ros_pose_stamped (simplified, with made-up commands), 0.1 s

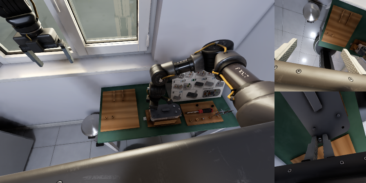R 419 -167 130, 0 0 -100, -94 34 0, 14. L 531 252 481, 0 0 -100, 0 -100 0, 110. Base. Camera 120 -13 802, 54 -10 -84, -18 -98 0
right_pose: {position: {x: 0.4191, y: -0.1666, z: 0.1298}, orientation: {x: 0.574, y: -0.819, z: 0.000, w: 0.001}}
right_gripper: {position: 0.0138}
left_pose: {position: {x: 0.5314, y: 0.2524, z: 0.4814}, orientation: {x: 1.000, y: 0.000, z: 0.000, w: 0.000}}
left_gripper: {position: 0.1100}
base: {forward: 0.0000, left: 0.0000, turn_left: 0.000}

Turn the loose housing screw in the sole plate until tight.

right_pose: {position: {x: 0.4190, y: -0.1667, z: 0.1298}, orientation: {x: 0.775, y: -0.632, z: -0.001, w: 0.000}}
left_pose: {position: {x: 0.5313, y: 0.2523, z: 0.4814}, orientation: {x: 1.000, y: 0.000, z: 0.000, w: 0.000}}
